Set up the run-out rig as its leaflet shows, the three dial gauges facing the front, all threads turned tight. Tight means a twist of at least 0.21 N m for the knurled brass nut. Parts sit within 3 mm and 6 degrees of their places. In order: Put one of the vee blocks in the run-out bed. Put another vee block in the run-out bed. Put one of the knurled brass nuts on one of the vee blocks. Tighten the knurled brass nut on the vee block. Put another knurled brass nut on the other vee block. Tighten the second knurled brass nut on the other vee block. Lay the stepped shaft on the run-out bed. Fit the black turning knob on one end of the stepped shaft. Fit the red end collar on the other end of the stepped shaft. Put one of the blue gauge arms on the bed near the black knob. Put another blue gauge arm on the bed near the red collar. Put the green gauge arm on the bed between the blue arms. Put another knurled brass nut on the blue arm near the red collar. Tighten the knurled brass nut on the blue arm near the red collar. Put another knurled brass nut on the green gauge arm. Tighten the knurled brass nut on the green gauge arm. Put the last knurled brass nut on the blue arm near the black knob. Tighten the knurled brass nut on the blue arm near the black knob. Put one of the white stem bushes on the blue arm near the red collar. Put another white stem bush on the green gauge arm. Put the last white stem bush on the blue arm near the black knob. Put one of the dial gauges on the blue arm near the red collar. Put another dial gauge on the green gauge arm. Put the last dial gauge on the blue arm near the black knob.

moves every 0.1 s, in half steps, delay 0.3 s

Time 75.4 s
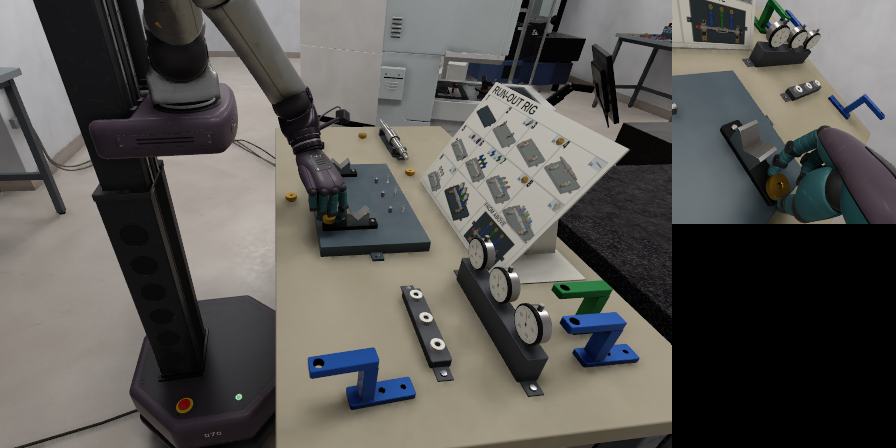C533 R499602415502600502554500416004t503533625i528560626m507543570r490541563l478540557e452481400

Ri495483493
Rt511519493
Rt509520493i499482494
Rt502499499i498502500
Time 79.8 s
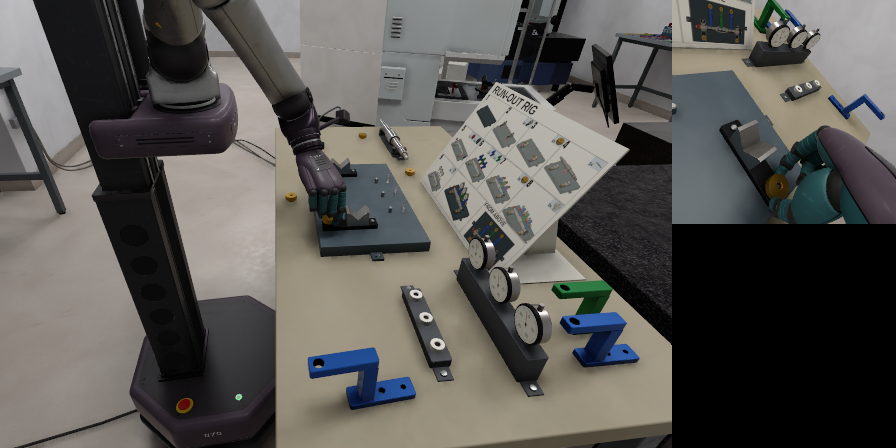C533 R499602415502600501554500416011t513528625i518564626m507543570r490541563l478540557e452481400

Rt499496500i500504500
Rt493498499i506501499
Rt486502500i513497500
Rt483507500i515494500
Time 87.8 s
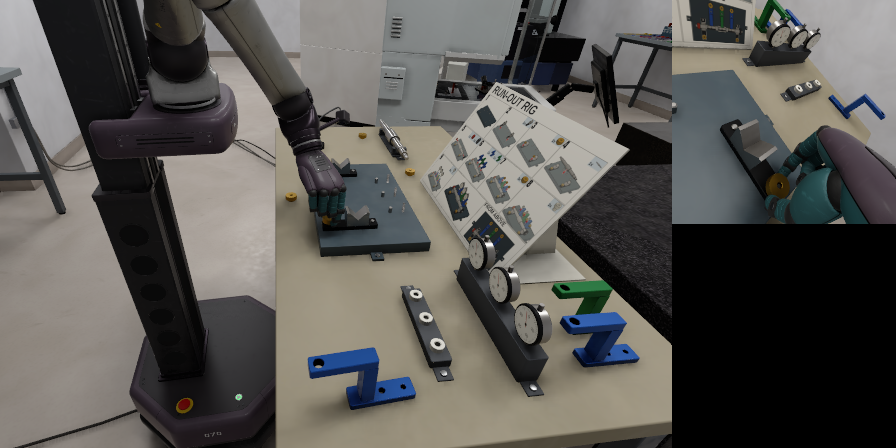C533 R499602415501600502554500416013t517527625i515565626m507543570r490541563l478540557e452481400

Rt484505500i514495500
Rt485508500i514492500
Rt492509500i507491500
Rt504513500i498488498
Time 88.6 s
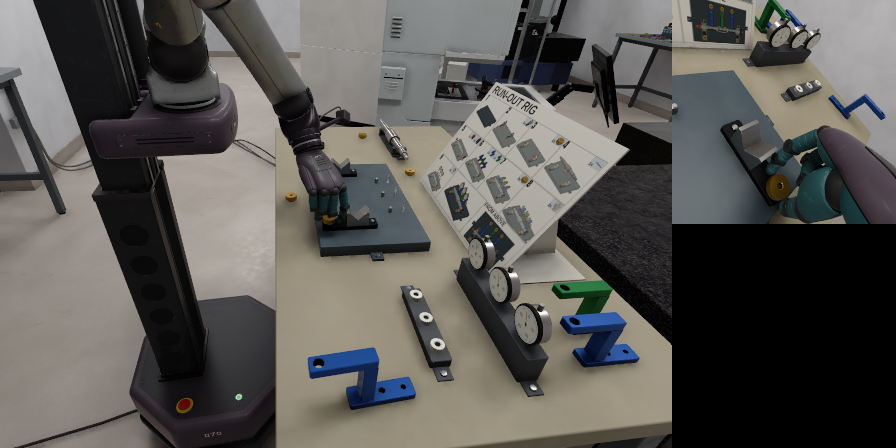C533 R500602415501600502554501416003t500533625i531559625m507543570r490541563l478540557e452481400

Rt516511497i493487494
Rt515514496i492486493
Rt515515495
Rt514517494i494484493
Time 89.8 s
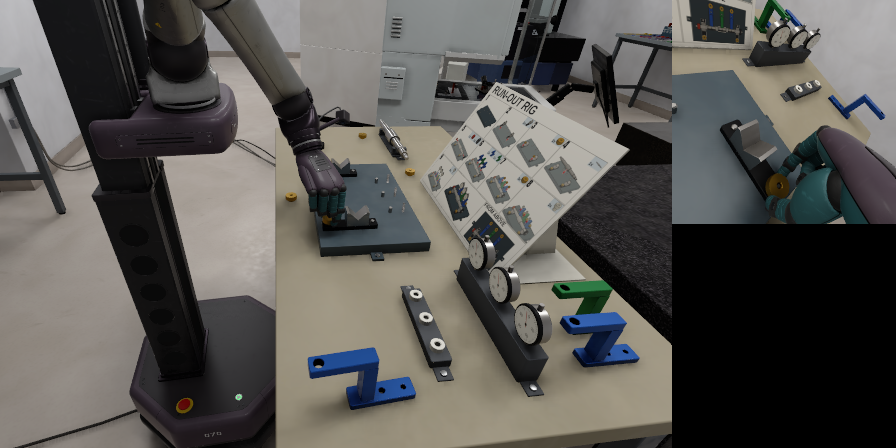C533 R499602415502600501554500416012t516527625i515565626m507543570r490541563l478540557e452481400

Rt484507500i516493500
Rt489509500i510491500
Rt499511500i501490499
Rt509515498i493485496
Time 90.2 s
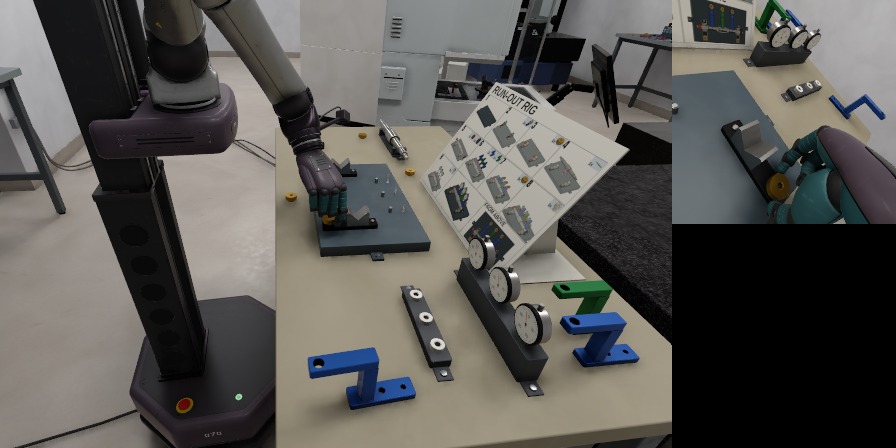C533 R500602415501600502554501416017t509524625i522568626m507543570r490541563l478540557e452481400

Rt514517497i491483494
Rt516511499i493487496
Rt515510499i493487495
Rt515511497i492487494
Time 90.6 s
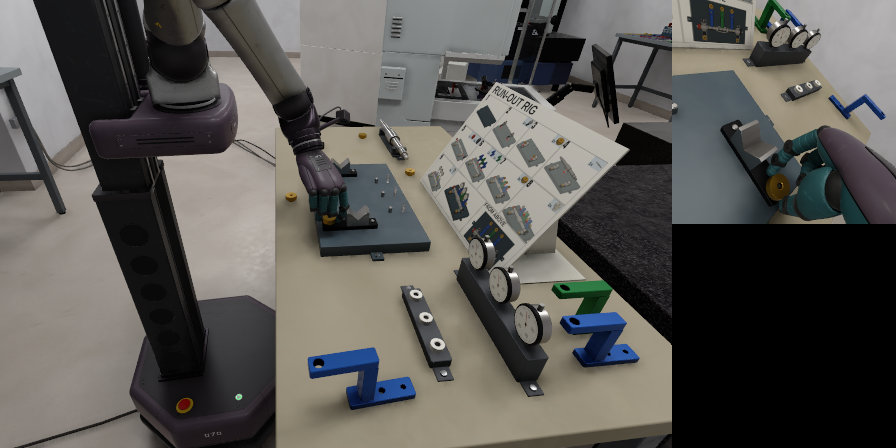C533 R500602415501600502554501416001t501535624i530558625m507543570r490541563l478540557e452481400

Rt514513496
Rt514515495i492485493
Rt514517494
Rt514518494
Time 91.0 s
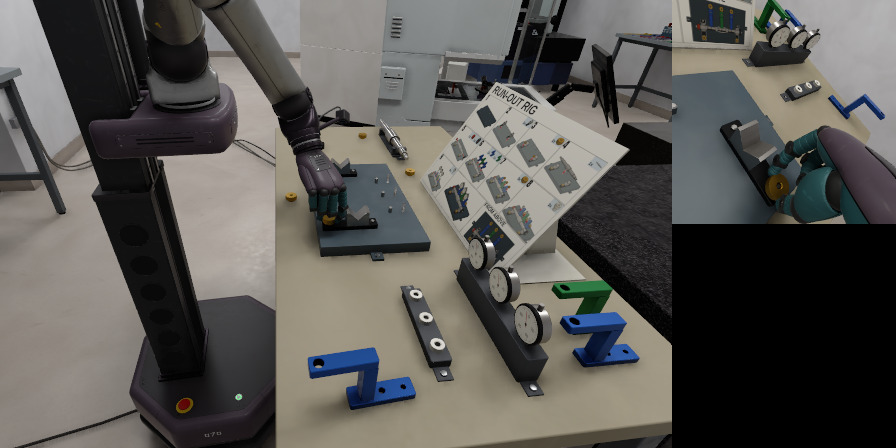C533 R499602415502600501554500416005t504532625i527560626m507543570r490541563l478540557e452481400

Rt512520493i497483493
hold
R506504506t503500500i497502500
Rt500496499i499504500
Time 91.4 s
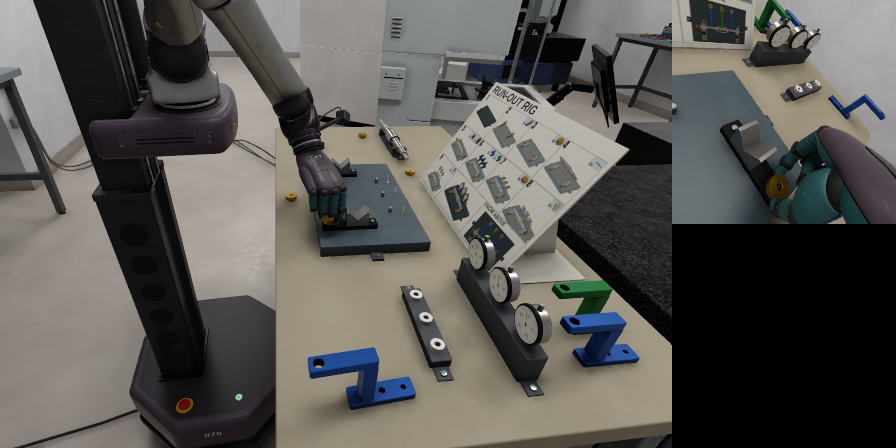C533 R500602415501600501554500416010t511528625i520563626m507543570r490541563l478540557e452481400

Ri499504500
Rt495497500i504502500
Rt489501500i511499500
Rt484505500i516495500
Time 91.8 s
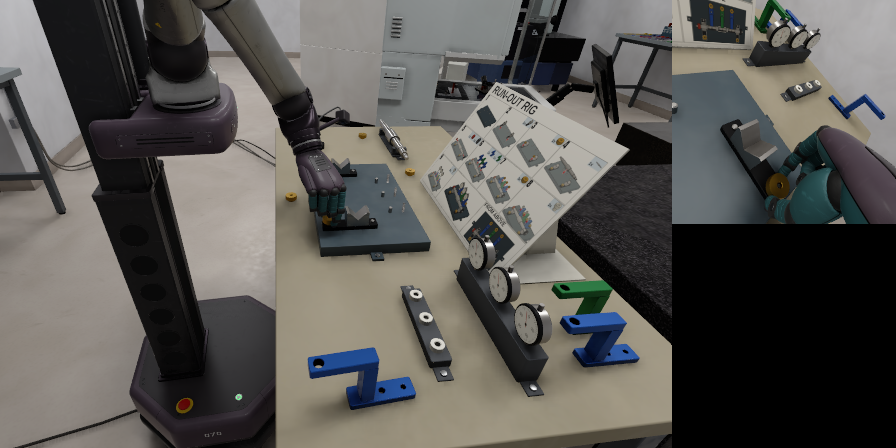C533 R499602415502600501554500416014t516526625i515566626m507543570r490541563l478540557e452481400

Rt485508500i513493500
Rt494510500i505491499
Rt506514499i496487497
Rt513517498i491483495
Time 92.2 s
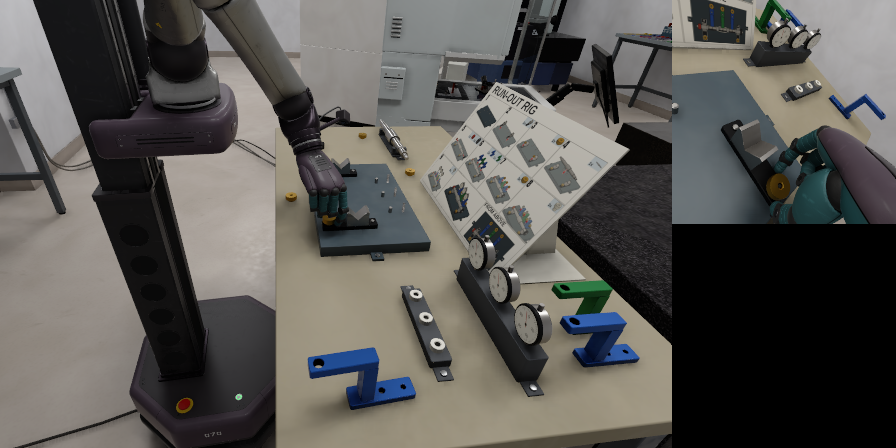C533 R500602415501600502554501416015t506525625i525567626m507543570r490541563l478540557e452481400

Rt516511499
Ri493487495
Rt516511498
Rt515513496i493486493
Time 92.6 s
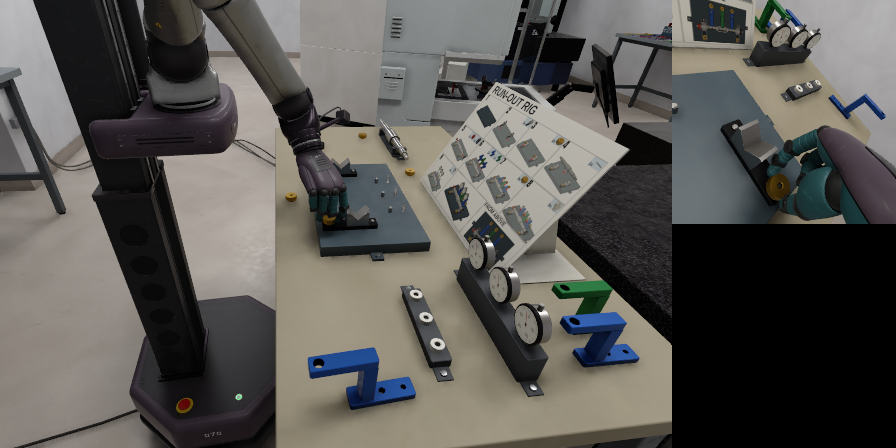C533 R500602415501600502554501416001t501535625i530558625m507543570r490541563l478540557e452481400

Rt515514495i492486493
Rt515515494i492485493
Rt514517494i493484493
Rt512519494i495483494
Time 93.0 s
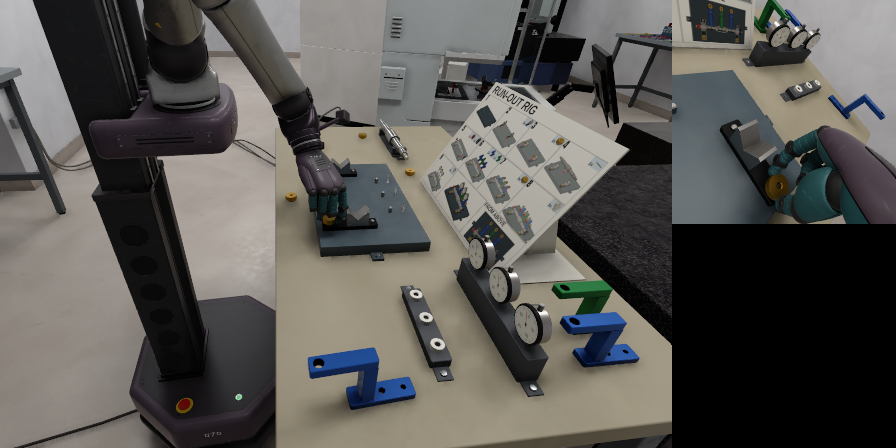C533 R499602415502600502554500416005t505532625i528560626m507543570r490541563l478540557e452481400

Rt511520494
Rt503500499i497501500
Rt501498499i499503500
Rt501496499i500505500
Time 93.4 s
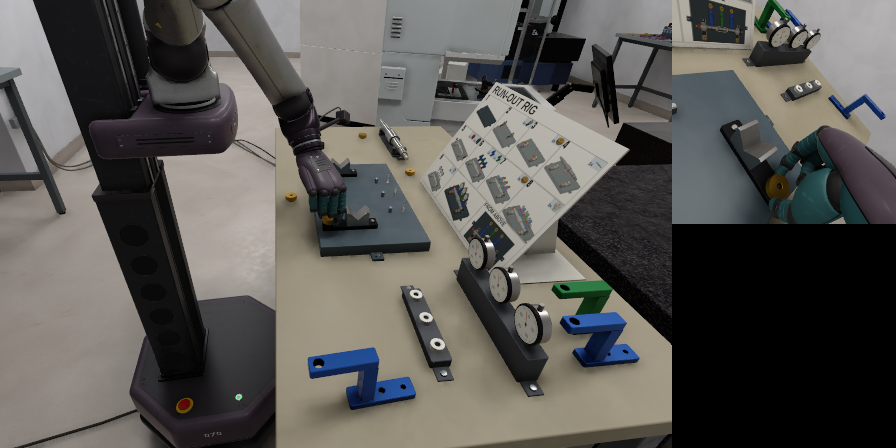C533 R500602415502600501554500416011t513528625i518563626m507543570r490541563l478540557e452481400

Rt498497500i502503500
Rt491499500i508500500
Rt485504500i514496500
Rt484508500i515493500
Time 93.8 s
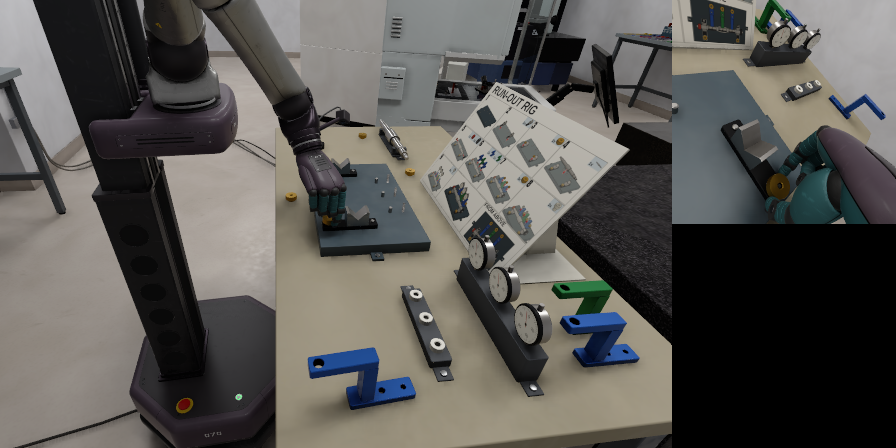C533 R500602415501600502554500416016t516525624i515568626m507543570r490541563l478540557e452481400

Rt491509500i509492499
Rt501512500i499489498
Rt511515498i492484495
Rt514516497i491483494
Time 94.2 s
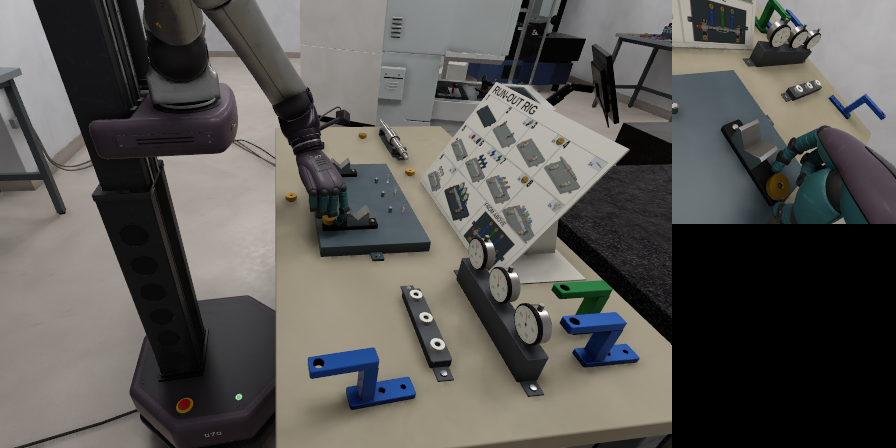C533 R500602415501600502554501416012t502527625i529565626m507543570r490541563l478540557e452481400

Rt515510499i493487496
Rt515510498i493487495
Rt515511497i492487494
Rt515513496
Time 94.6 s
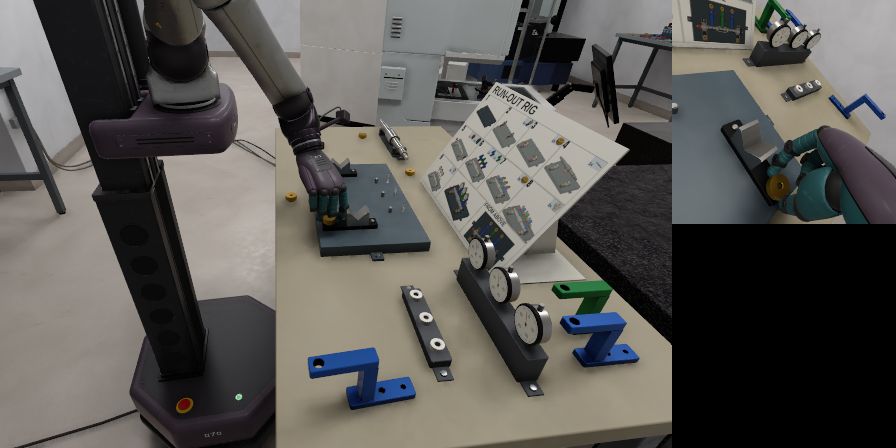C533 R500602415501600502554501416001t501535624i529558625m507543570r490541563l478540557e452481400

Rt515514495i493486493
Rt515517494i494485493
hold
Rt512519494i496483494
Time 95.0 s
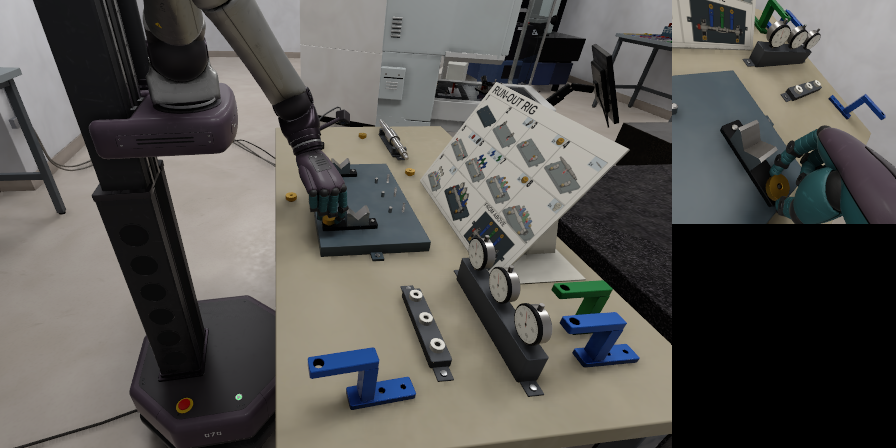C533 R500602415502600502554500416007t506530625i525561626m507543570r490541563l478540557e452481400

hold
Rt504499500i496502500
Rt503496500i498505500
R504504504500502500500t502496500i500505500
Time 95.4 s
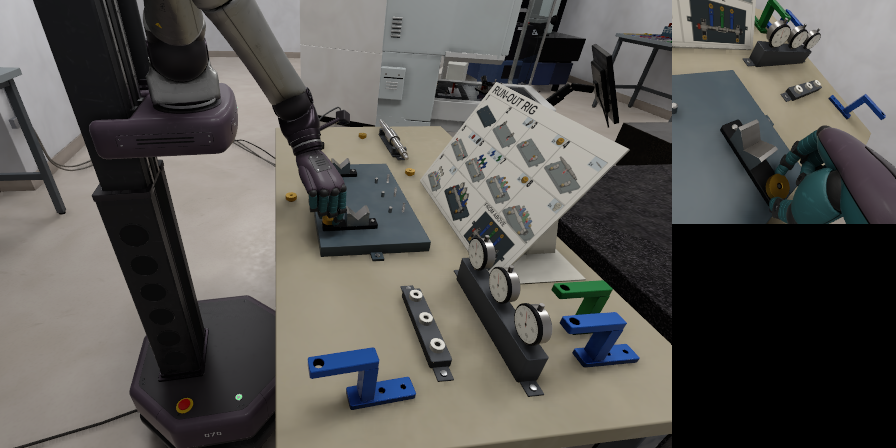C533 R500602415502600501554500416011t513528625i517564625m507543570r490541563l478540557e452481400

Rt495497500i505502500
Rt488501500i512498500
Rt483506500i515493500
Rt488509500i512492500
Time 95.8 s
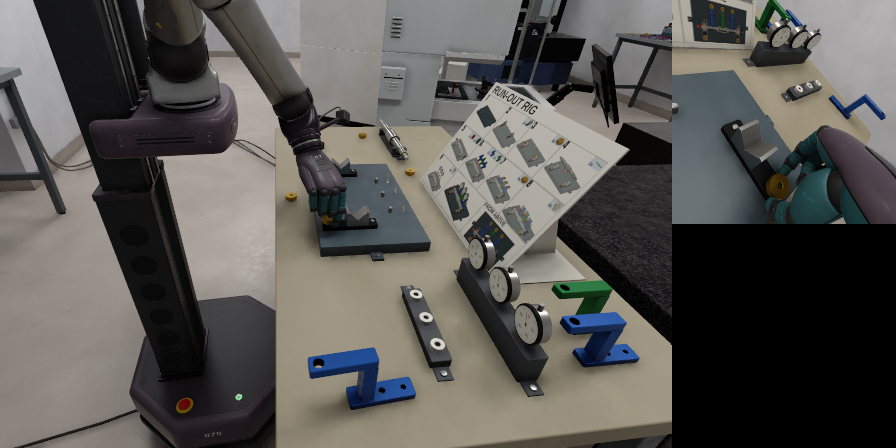C533 R500602415502600502554500416016t516525625i515568626m507543570r490541563l478540557e452481400

Rt497511499i504490499
Rt508515499i495486497
Rt514517497i491483494
Rt516511499i492487495
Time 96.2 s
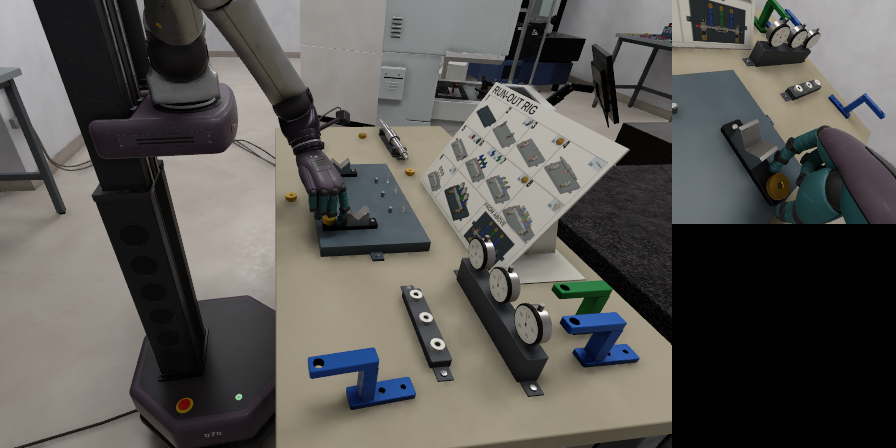C533 R499602415502600502554500416008t499530625i531562626m507543570r490541563l478540557e453481400

Ri492487495
Rt515511497i492487494
Rt514513496i492486494
Rt515514495
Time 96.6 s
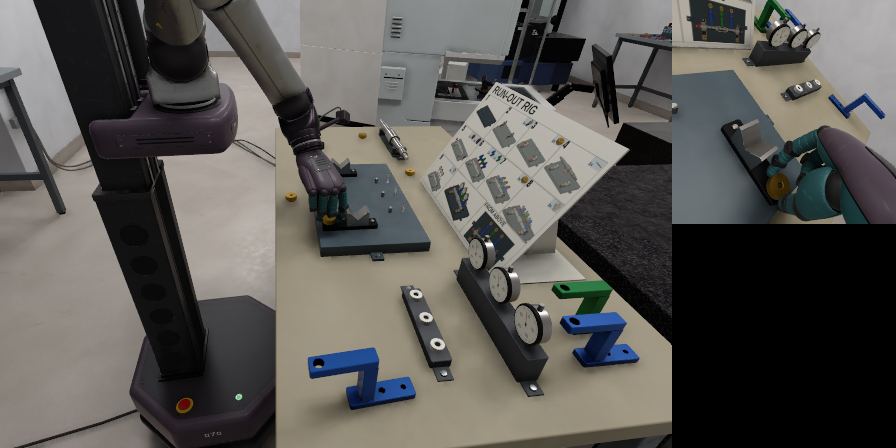C533 R499602415502600502554500416002t502534625i530558626m507543570r490541563l478540557e453481400

Rt515516494i493485493
Rt515517494i494484493
hold
Rt513519494
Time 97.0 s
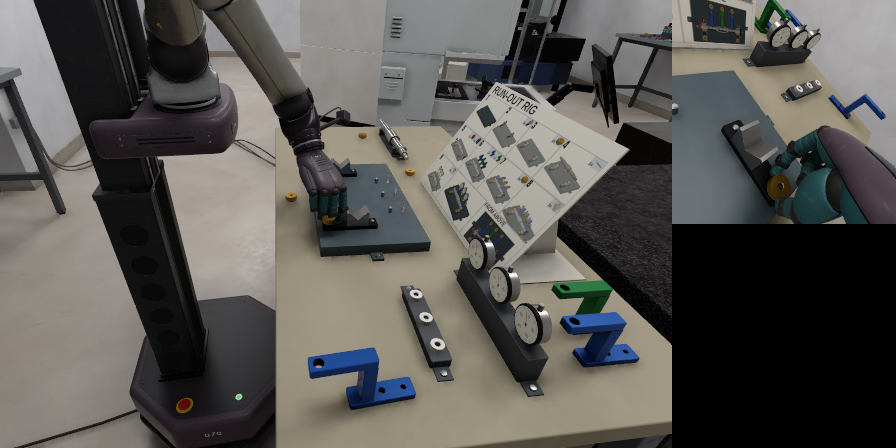C533 R500602415502600501554500416007t505530625i525561626m507543570r490541563l478540557e453481400

Rt508518495i499483494
Rt507509497i498492497
Rt507498500i497503500
Rt507495500i498505500
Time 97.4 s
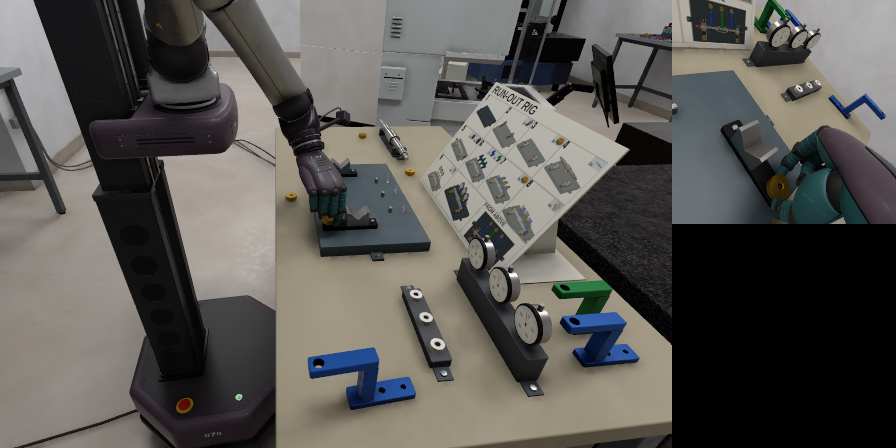C533 R500602415502600501554500416010t509528624i518563626m507543570r490541563l478540557e452482399

hold
Rt501497500i500502500
Ri501501500
hold
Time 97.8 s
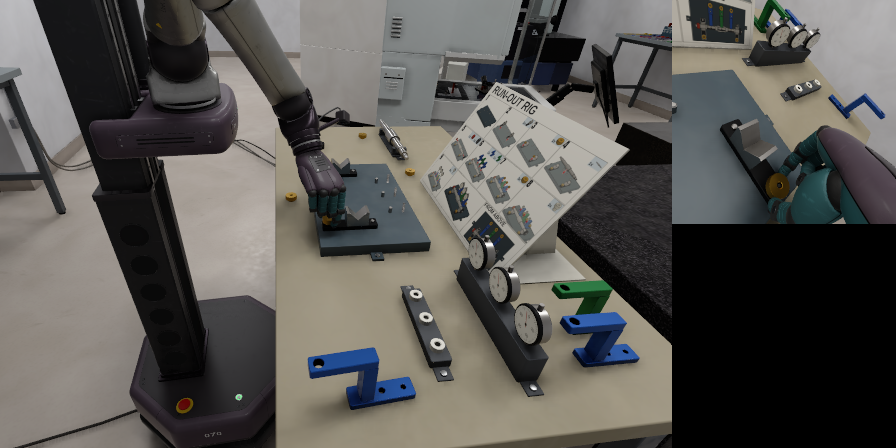C533 R499602415502600501554500416015t514526624i515567626m507543570r490541563l478540557e452481399

Rt500501500i499500500
Ri500501500m500500502r500500502l500500501
Rl501499502
Rt499500500
Rt499497501i500504501m499500504
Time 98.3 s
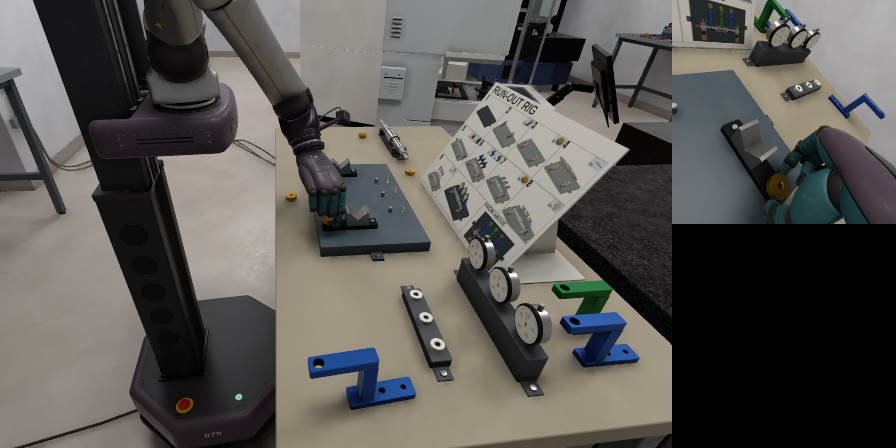C533 R500602415502600502554500416018t516523624i515569626m507543570r490541563l478540557e453481400

R506504503t499487502i501513502m499502519
Rt500476501i505525501m498520541r500500501
Rt501473499i507526498m497553547
Rt501479498i506521497m501554532
Rt500485497i504512497m501543511
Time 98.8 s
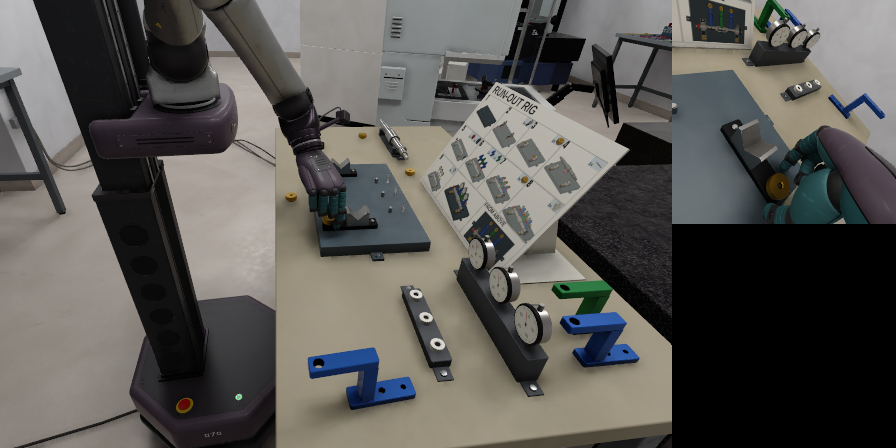C533 R499602415502600501554500416030t515516626i516579628m506543584r490540565l479539559e453481400

Rm502520501
Rm501509500
R504504504499500499500t500507501i500495501m501494500
R504504507493500496500t500516501i500485501m500488500e460502483
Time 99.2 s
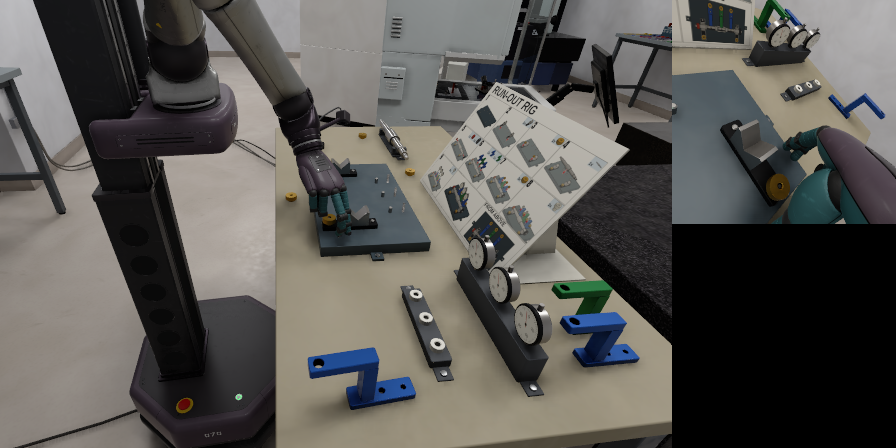C533 R500602415502600501554500416096t515489623i523605624m505603625r490540566l479539559e453481400

R506506509486500494500t500516501i500486501m500488500e475512480
R506506511480500491500t500512500i500489500m500488500
R506506511479500490500t500513500i500489500m500488500
R506504509484500493500t500514500i500489500m500488500
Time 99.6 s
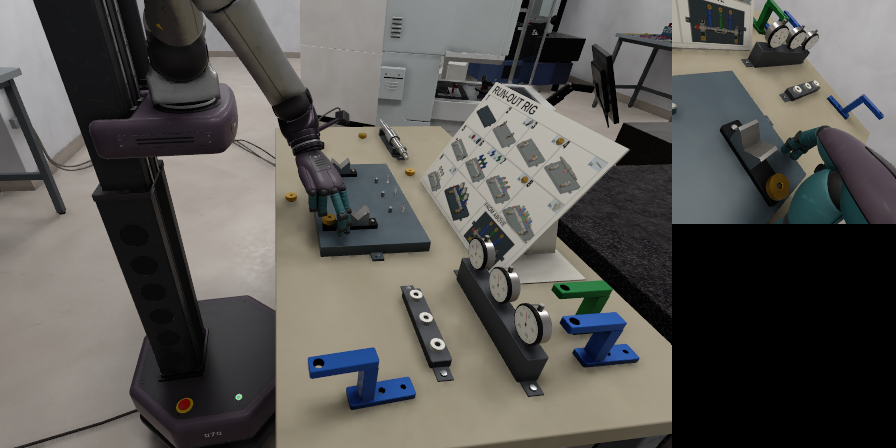C533 R499602415503600498554497416077t515502624i523592626m506595625r490540566l479539559e454483399

Rt500513500i500489500m500488500
Rt500510500i500489500m500488500
Rt500509500i500488500m500488500
Rt500507499i500495499m500496499
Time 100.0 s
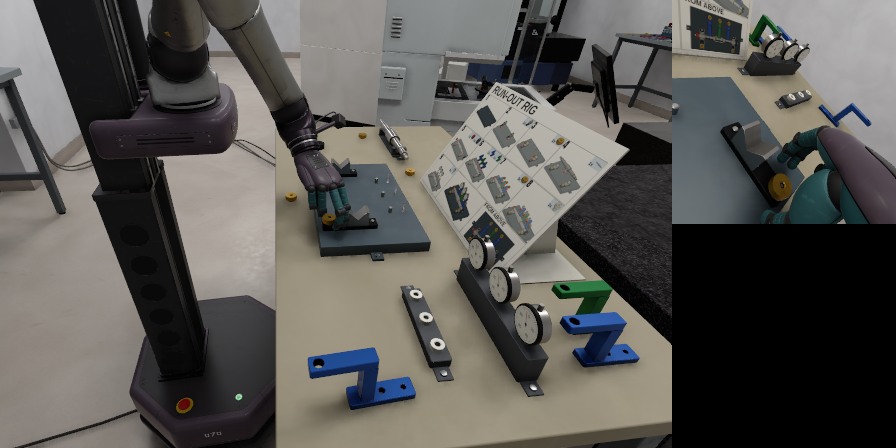C533 R500602415507599489554487417051t515515624i523581626m506582625r490540566l479539559e459488398

Rt500501500i500496500m500497500
Rt501507498i500494499m500495498
Rt502523493i499486497m500486496r500500498l500500498
Rt500505499i500497499m500498499r499500500l499500500
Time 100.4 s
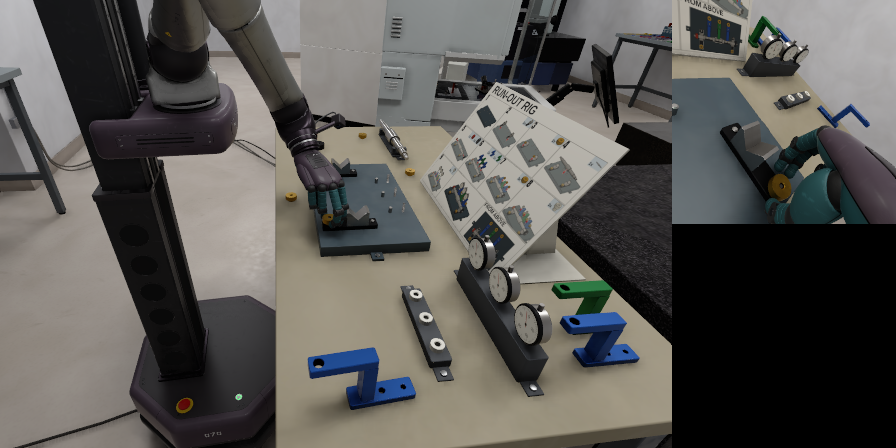C533 R500602415508599488554486417030t515526624i523570625m506570625r490540566l479539559e460488398

Rt499497501i500504501m500502502r500500501l500500501
Rt499496501m500503502
Rt500502500i500500501m500500501
Rt502522493i499489497m500490496r500500498l500500498
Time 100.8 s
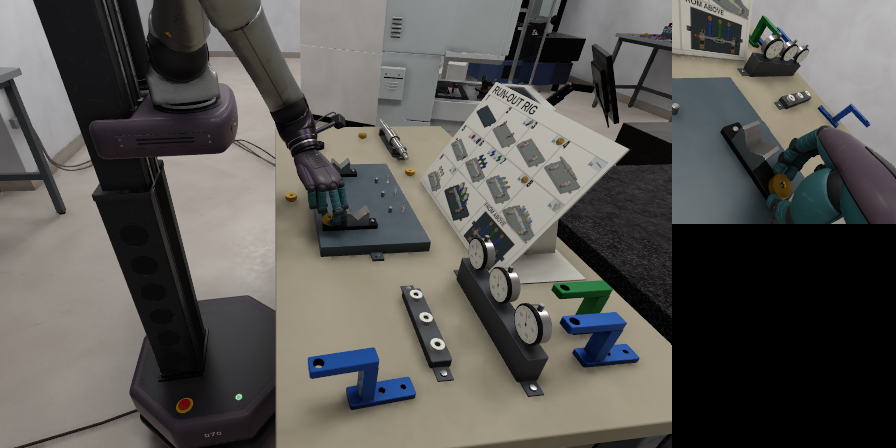C533 R500602416507599489554486417023t516528623i523565625m506566624r490540565l478539559e460488398

Rt504538484i498480493m499481491r500500497l501500497
Rt505542479i497479492m499480490
Rr500500497l501501497
Rm499480490r500500497
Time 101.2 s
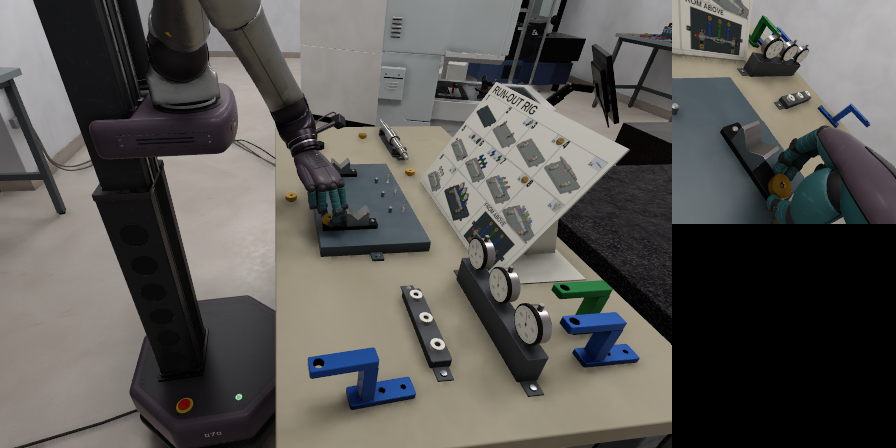C533 R500602416507599489554486417020t516530623i523564625m506565624r490540564l479539558e460488398

R504502501l500500498
R504502501499502499500i498480492r500500497l500500498
hold
Rr500501497l500501498
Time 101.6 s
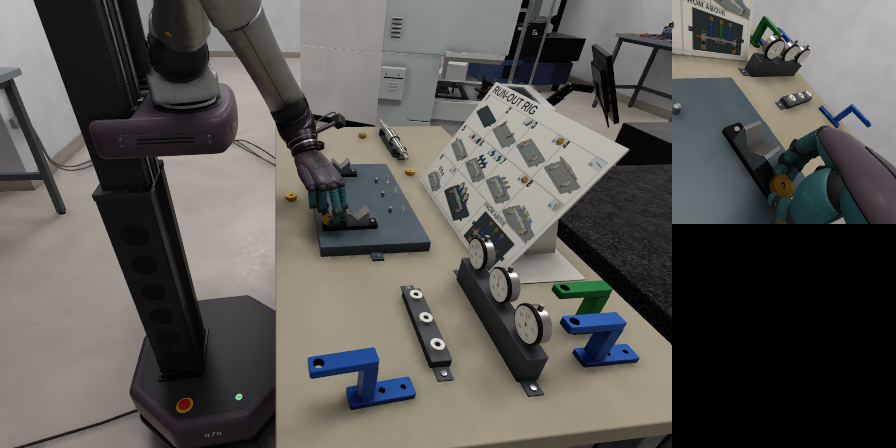C533 R500602416508599489554487417018t515531623i522563625m504565624r490540561l479540555e460488398

Rl502498503
Ri497481492
hold
Rl502498504
Rl502498503
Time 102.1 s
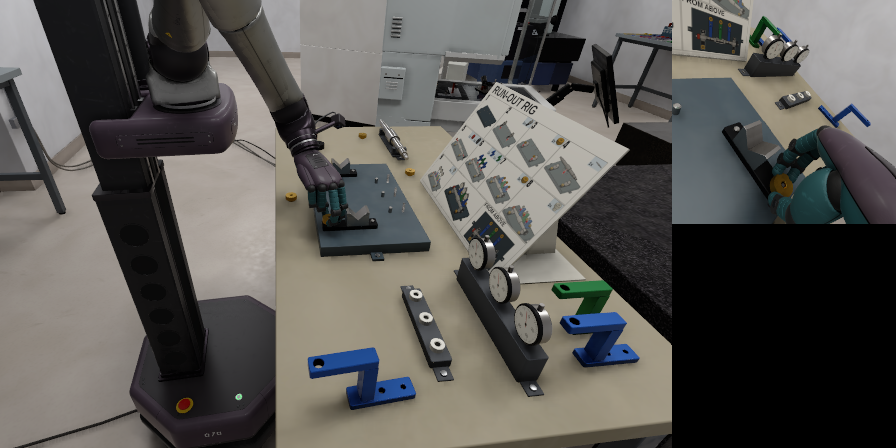C533 R500602416508599489554486417017t515531623i524562625m503565624r491541558l480539555e460488398

Rl502498503
Ri496482493
hold
hold
hold
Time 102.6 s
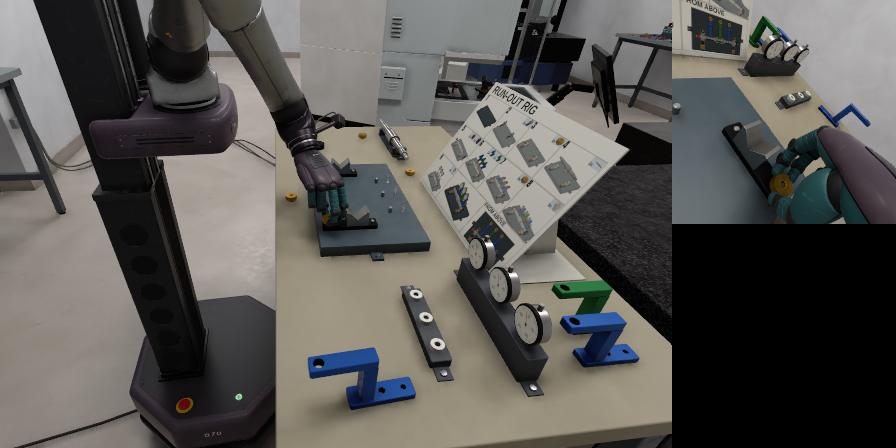C533 R500602416508599489554486417017t516532623i524562625m503565624r491541558l482535560e460488398

R503502503499514499500
R499502507497528500500
R497502511499540501500
R496502516499544501500e494506491
R496502516500544500500
R494502514500544500500l499499501
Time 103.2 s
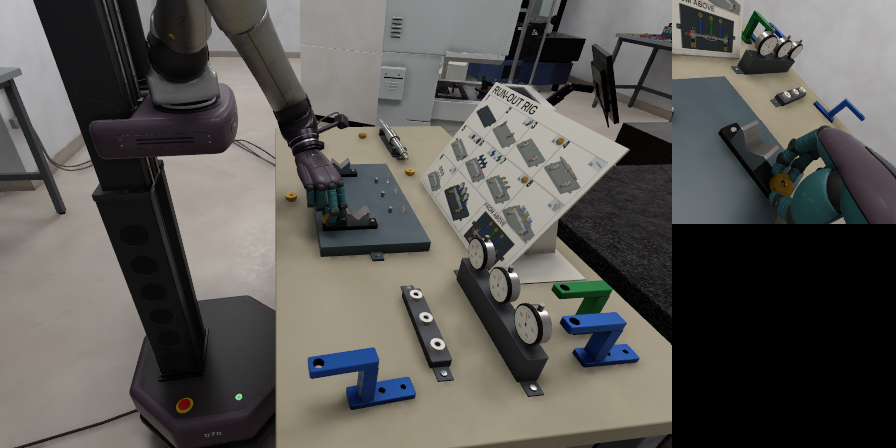C533 R500602416506599487544486411016t514533623i525563625m503566624r491541558l482535560e464490399

R496502513500544500500t509535481m502477489
R497502511501542501500
R496502510501530501500t509533482
Rm505476488
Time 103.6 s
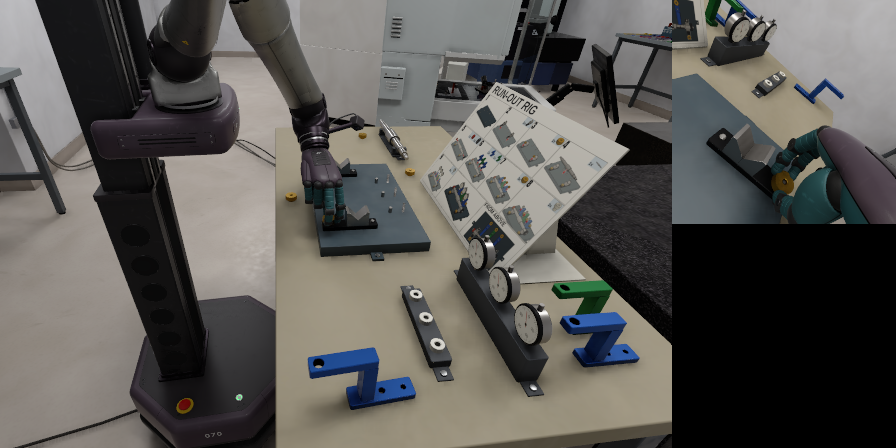C533 R500602417504599486524485404016t512535622i526563625m502568625r491541558l481534560e469493400

Rt509530484m506478489
hold
Ri493476491
R503504508500504503500i493474490
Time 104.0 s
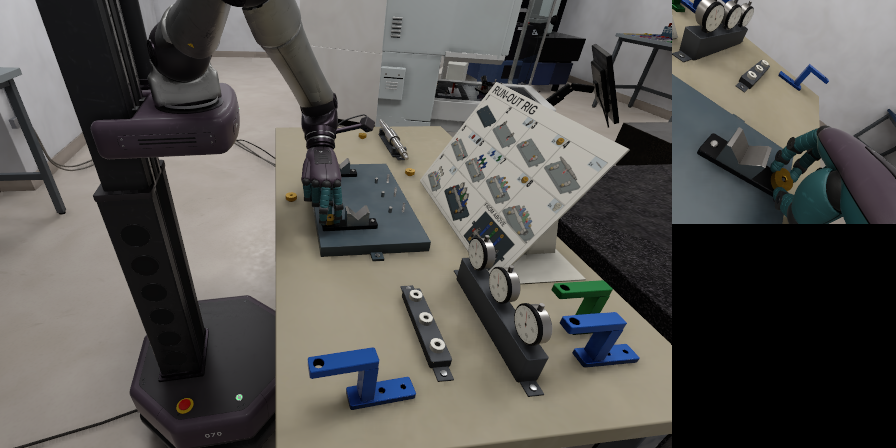C533 R500602417502599486509486401014t513538621i528566626m502568625r491541558l480534561e472495401

R507502510501516501500t505530484e462494479
R510502510500528500500m501478489e469500477
R513502510500538500500
R511502509500538500500t507530484
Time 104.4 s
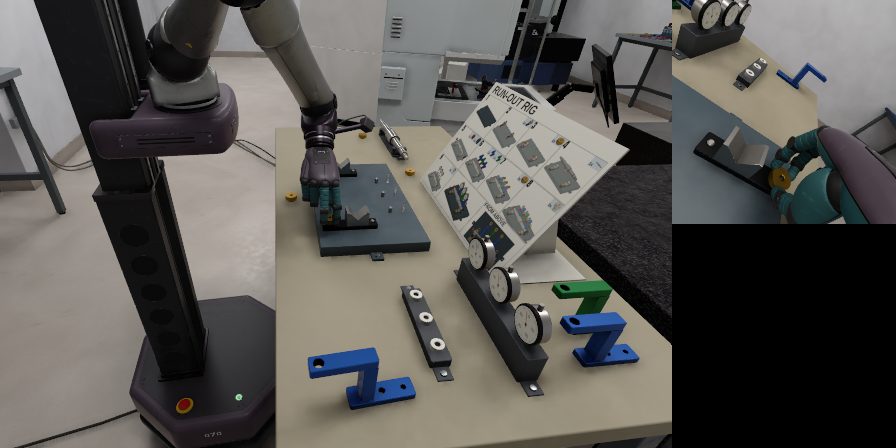C533 R499602417501599485508485401015t515538621i528568626m504568625r491541558l480534561e472495401

R508502509501528501500
hold
R506502509
hold
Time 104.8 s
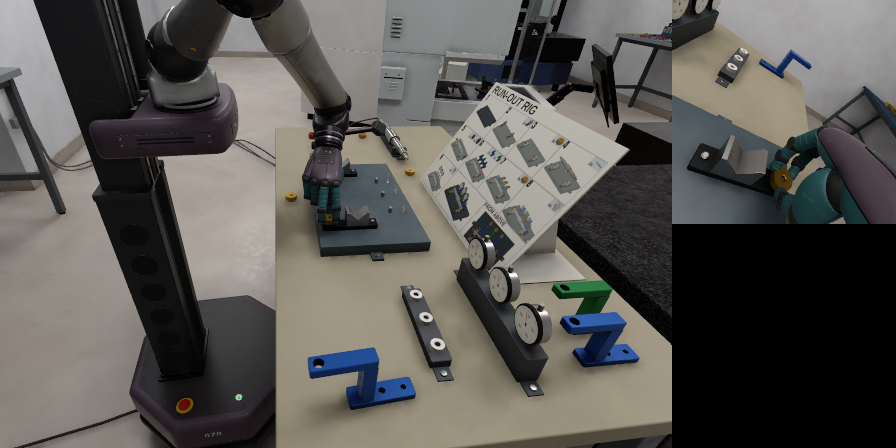C533 R500602417498599485486485402015t510538621i528566626m503569625r491541558l480534561e475498402

hold
R507502507501516499500
R510502507501526499500
R510502507500526500500
hold
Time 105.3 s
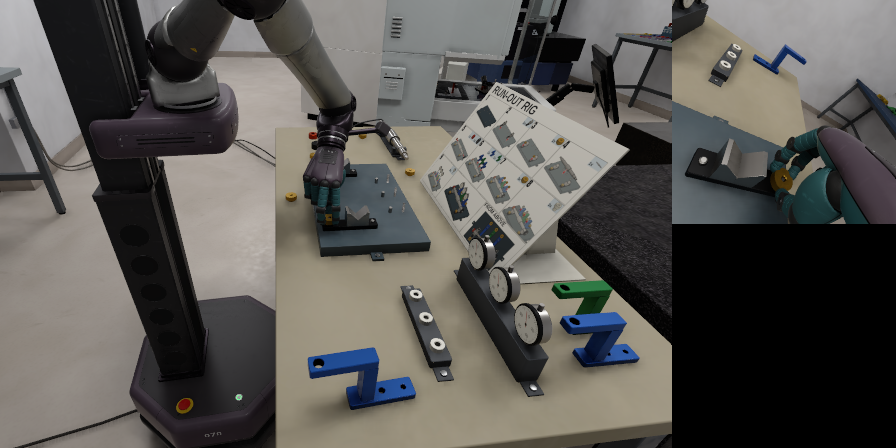C533 R500602417498599486484485402014t510538621i528565625m503569625r491541558l480534561e475499402

hold
hold
R506502509501516499500
R507502507501526499500e461500469
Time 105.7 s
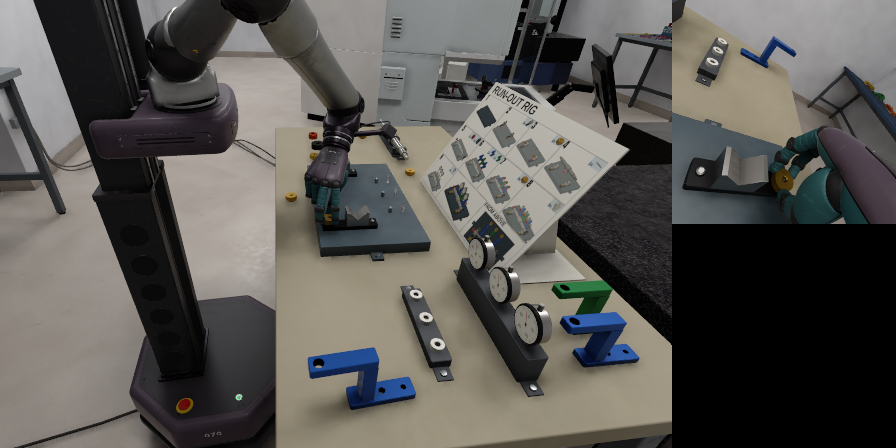C533 R501603417496599486473485405014t507538621i528564625m503570625r491541558l480534561e476500402

R508502509501526499500e462500470
hold
hold
hold
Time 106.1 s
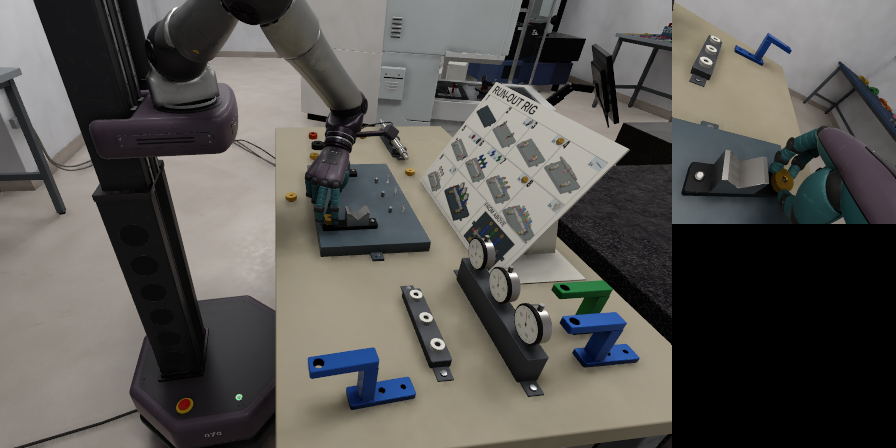C533 R501603417496599486467485407014t507538621i528563625m503570625r491541558l480534561e477500402

R500502503t509523489i495485494m501480492
R497502497t503508497i498495498m501493498
R494502491t500499500i500501500m500501500
R494502489t500497500i500504500m500503500
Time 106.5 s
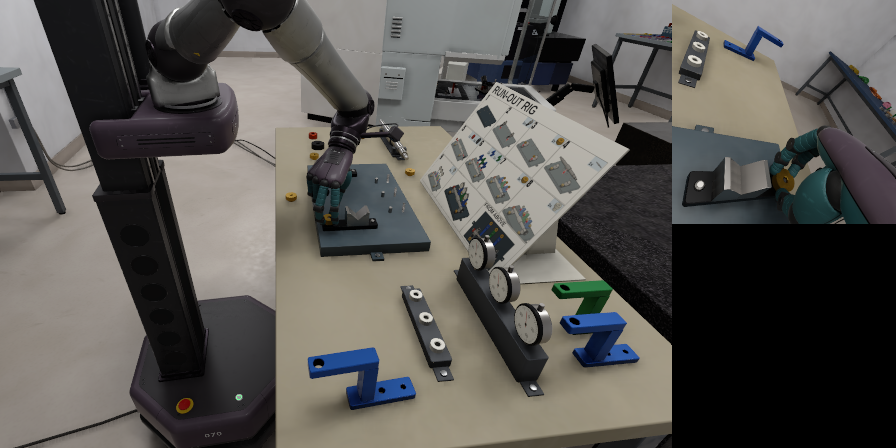C533 R501602417495599486461485409014t510538621i527562625m503571626r491541558l480534561e477502401

R494500491t500497500i500506500m499506500
R497498494t503487501i498512500m501508500r500499504l500502499
R500496497501496501500t505486502i497510501m502503500l500503499
R501496499501488501500t507486502i497506501m503498500l500502501
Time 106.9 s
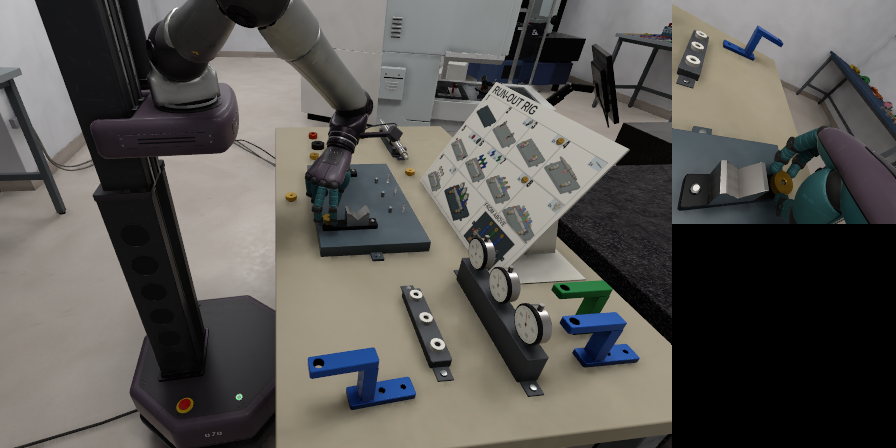C533 R500602416495599487461486409024t509531622i528566625m503574626r491541558l480534561e475501400

R503498503504476501500t504495501i498501500r499500502l500501500
R501502504506466500500t501500501i499499500r499500502l500501500
R503502503507460501500t499503500l500501500
R503504503508458500500r500500502l500501500e424468469
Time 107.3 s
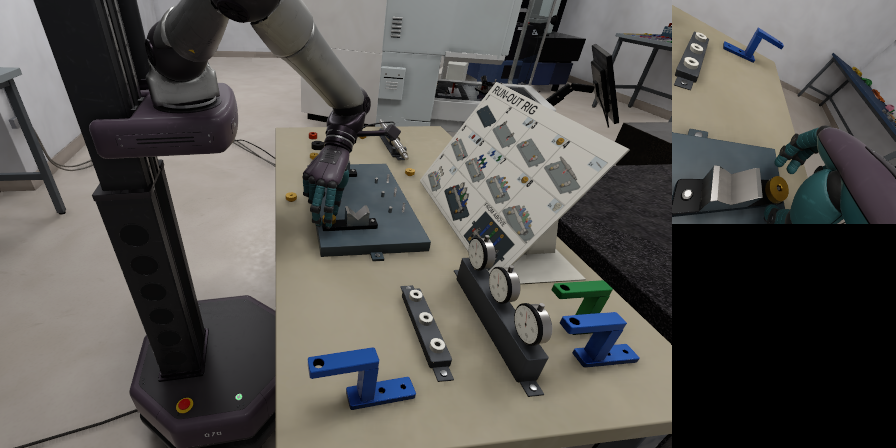C533 R500601415495599487464486408044t515517624i525575626m505576626r491540561l480536561e473499400

R503504503508458500500t500501500r500500502l500501500
R503506503507456499500r500500502l500501500
R503506503506456500500r500500502
R503506503507456501500l500501499e412468471
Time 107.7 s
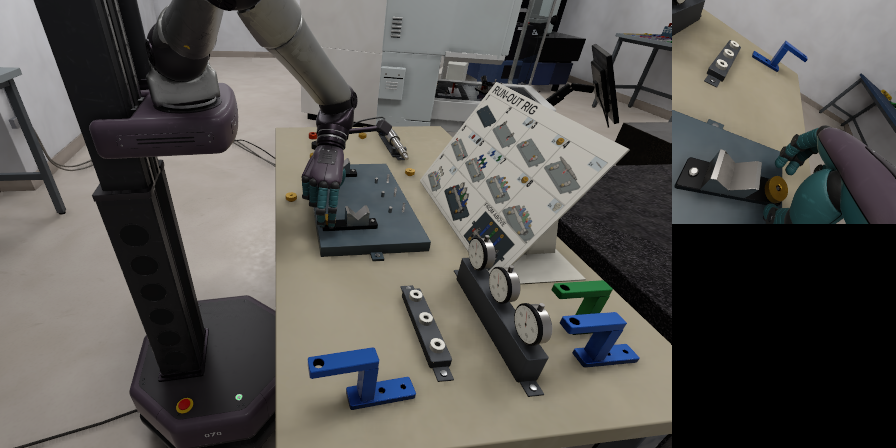C533 R500601415498600491490491401041t515519624i524574626m506575626r490540564l479538560e468495398

R504506501507458501500
R504506501508458500500
R503506503508458500500
R503506503507460499500
